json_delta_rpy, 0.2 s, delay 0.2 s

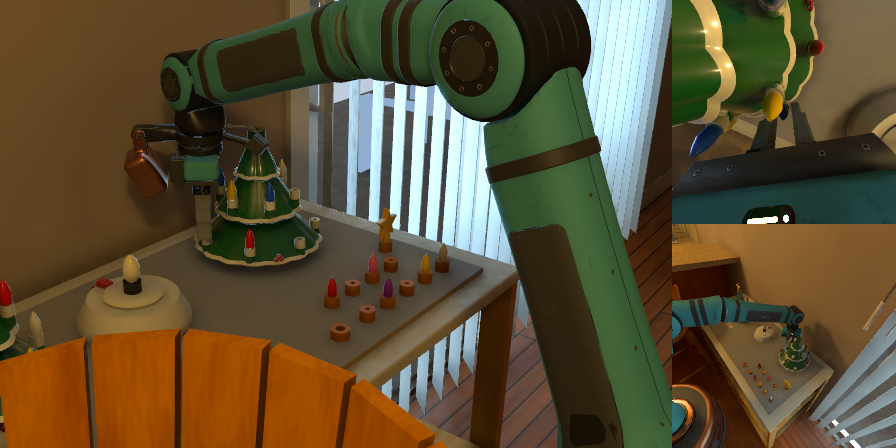R 848 69 64, 0 0 -100, -88 47 0, 22. Camera -260 655 613, 73 -55 -40, -59 -80 2

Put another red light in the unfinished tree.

{"arm": {"position": {"x": -21.7, "y": 1.8, "z": 19.4}, "rotation": {"roll": 0.0, "pitch": 0.0, "yaw": -7.7}}}
